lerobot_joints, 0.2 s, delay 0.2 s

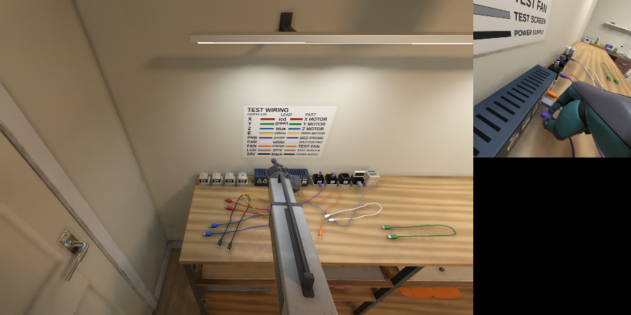R joints 21 77 137 -40 -59 106, 670 -337 894, 35 -7 -93, -23 -97 -1, 0, tips 17 39 122, 16 62 122, 7 33 70, -8 29 64, -17 31 57. Torso joints 714. Base. Camera 35 145 1704, 74 -23 -64, -30 -95 0
{"j1.pos": 20.6, "j2.pos": 77.1, "j3.pos": 136.6, "j4.pos": -40.2, "j5.pos": -58.9, "j6.pos": 105.9, "grip.pos": 0, "thumb_x.pos": 17.3, "thumb_y.pos": 39.1, "thumb_z.pos": 121.9, "index_x.pos": 16.3, "index_y.pos": 61.7, "index_z.pos": 122.2, "middle_x.pos": 7.2, "middle_y.pos": 32.6, "middle_z.pos": 70.1, "ring_x.pos": -8.0, "ring_y.pos": 29.0, "ring_z.pos": 64.1, "little_x.pos": -17.1, "little_y.pos": 31.0, "little_z.pos": 56.8, "t1.pos": 713.6, "forward.pos": 0.0, "left.pos": 0.0, "turn_left.pos": 0.0}

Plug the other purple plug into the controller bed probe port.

{"j1.pos": 20.6, "j2.pos": 76.9, "j3.pos": 130.8, "j4.pos": -40.3, "j5.pos": -58.6, "j6.pos": 106.0, "grip.pos": 0, "thumb_x.pos": 17.8, "thumb_y.pos": 45.9, "thumb_z.pos": 120.0, "index_x.pos": 16.4, "index_y.pos": 54.6, "index_z.pos": 121.2, "middle_x.pos": 7.2, "middle_y.pos": 32.6, "middle_z.pos": 70.0, "ring_x.pos": -8.2, "ring_y.pos": 28.6, "ring_z.pos": 63.0, "little_x.pos": -15.9, "little_y.pos": 31.1, "little_z.pos": 57.9, "t1.pos": 713.6, "forward.pos": 0.1, "left.pos": 0.2, "turn_left.pos": 0.0}
